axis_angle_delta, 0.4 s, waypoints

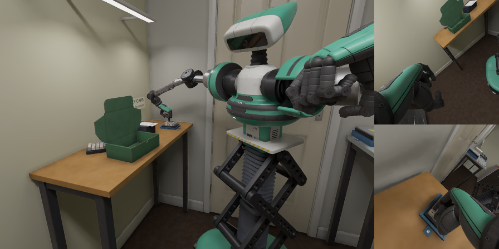R 161 -746 51, -5 -13 -99, -90 44 -1, 0, tips 21 44 80, 15 62 128, 6 44 75, -10 40 66, -22 38 60. L 329 439 326, 1 0 -100, -65 76 -1, 16, tips 17 -25 107, 17 -69 108, 7 -43 74, -10 -40 66, -21 -39 60. Base. Camera 640 602 392, -42 -87 -26, -90 43 0

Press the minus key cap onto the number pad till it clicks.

right position: 0.2 -0.1 -2.3; rotation: -0.18 0.95 -0.26 0.6; thumb: 0.1 0.0 0.0; index: 0.0 -0.4 -0.1; middle: 0.0 0.0 -0.1; ring: 0.0 0.0 0.0; little: 0.0 0.0 0.0
left position: 0.0 -0.1 0.0; rotation: 0.06 -0.29 -0.96 0.5; gripper: 1.6; thumb: 0.0 0.0 0.0; index: -0.1 0.0 0.0; middle: 0.0 0.0 0.0; ring: 0.0 0.1 -0.1; little: 0.0 0.0 -0.1
base: 0.0 0.0 0.0
